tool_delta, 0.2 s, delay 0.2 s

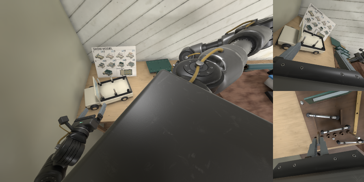R 270 613 426, 0 100 -1, 100 0 7, 11. L -223 472 191, 7 38 92, 93 -36 8, 110. Base. Head -52 57. Camera 788, 0 84 54, 100 0 0

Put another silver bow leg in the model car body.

R546405489500500500489 L500500500 B500500500 E500500
